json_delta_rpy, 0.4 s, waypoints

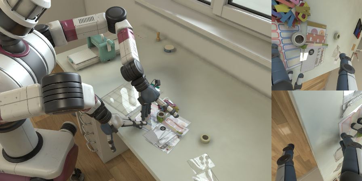R 575 -2 -13, 49 10 -87, 69 56 46, 126, tips 0 -76 145, 23 74 147, 0 74 147, -23 103 129. L 720 74 64, 56 -23 -80, 69 -40 60, 126, tips 0 76 145, 23 -101 130, 0 -101 130, -23 -101 130. Camera 760 -662 835, -15 74 -65, 98 17 -3

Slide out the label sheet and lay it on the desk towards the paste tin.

{"right": {"position": {"x": 0.8, "y": 0.3, "z": -3.8}, "rotation": {"roll": -0.1, "pitch": 0.1, "yaw": 0.0}, "thumb": {"thumb_x": 0.0, "thumb_y": 0.2, "thumb_z": 0.1}, "index": {"index_x": 0.0, "index_y": -1.5, "index_z": 0.2}, "ring": {"ring_x": 0.0, "ring_y": -0.4, "ring_z": -0.2}}, "left": {"position": {"x": 0.0, "y": 0.0, "z": -4.1}, "rotation": {"roll": 0.0, "pitch": -0.2, "yaw": 0.0}, "thumb": {"thumb_x": 0.0, "thumb_y": -0.1, "thumb_z": 0.0}, "index": {"index_x": 0.0, "index_y": 0.1, "index_z": 0.1}, "middle": {"middle_x": 0.0, "middle_y": 0.1, "middle_z": 0.1}, "ring": {"ring_x": 0.0, "ring_y": -0.1, "ring_z": -0.1}}}
